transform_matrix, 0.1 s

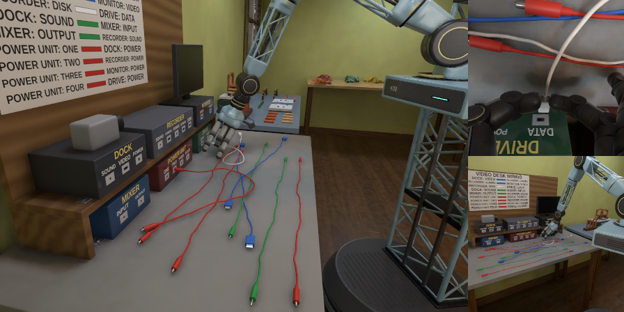R 763 -270 34, 40 -8 -91, 30 95 5, 9, tips 0 -19 159, 30 94 177, 0 14 162, -30 90 178. Camera 847 884 421, -12 -93 -35, -99 12 2
matrix: -0.868 0.295 0.400 0.763 0.288 0.954 -0.079 -0.270 -0.405 0.047 -0.913 0.034; gripper: 0.009; thumb: 0.000 -0.019 0.159; index: 0.030 0.094 0.177; middle: 0.000 0.014 0.162; ring: -0.030 0.090 0.178

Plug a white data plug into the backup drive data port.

matrix: -0.862 0.303 0.407 0.771 0.297 0.952 -0.079 -0.274 -0.411 0.052 -0.910 0.035; gripper: 0.000; thumb: 0.000 -0.007 0.153; index: 0.030 0.093 0.177; middle: 0.000 -0.004 0.151; ring: -0.030 0.093 0.177
